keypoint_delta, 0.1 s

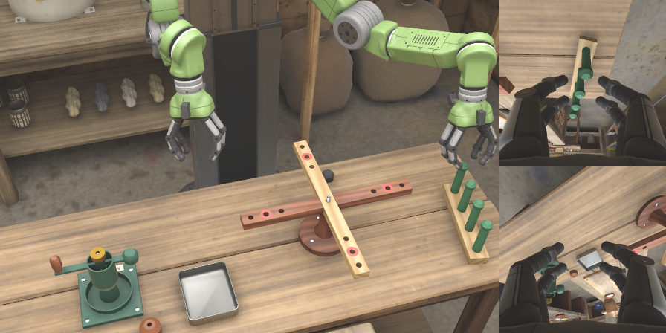R -116 1002 1006, 9 94 -33, 97 -16 -18, 55, tips 19 -35 146, 18 36 147, -18 35 146, -18 -35 147. L 507 1055 1038, 7 94 -35, 97 2 24, 44, tips 18 30 147, 18 -30 146, -18 -30 146, -18 30 146. Base. Camera 2003, 0 72 69, 100 0 0

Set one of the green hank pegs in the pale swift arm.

R501500500503500499494502501t500500500i500500500m500501500r500499500 L500525499507499497497501499i500500500m500500500r500500500 B500500500
